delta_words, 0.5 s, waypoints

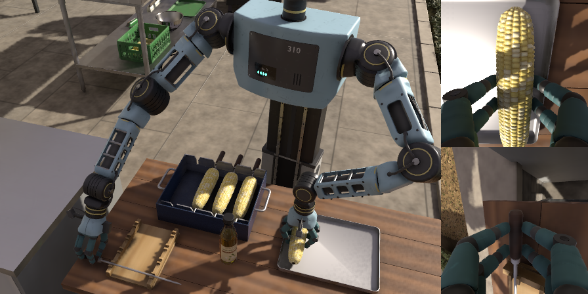R -396 1033 750, -20 89 -41, 27 46 85, 11, tips 19 -12 129, 19 16 131, -19 15 131, -19 -12 131. L 235 1041 818, 0 100 0, -96 0 29, 39, tips 19 28 130, 19 -27 131, -19 -27 130, -19 28 131. Base. Camera 1068, 0 64 77, 100 1 0

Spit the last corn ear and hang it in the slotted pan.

R right 5 up 72 away 12 tipaway 1 cw 1 close 11t500524486i500460472m500459471r500540470 L left 2 up 68 away 2 ccw 1 close 15t500492498i500513497m500513497r500486497 B500500500
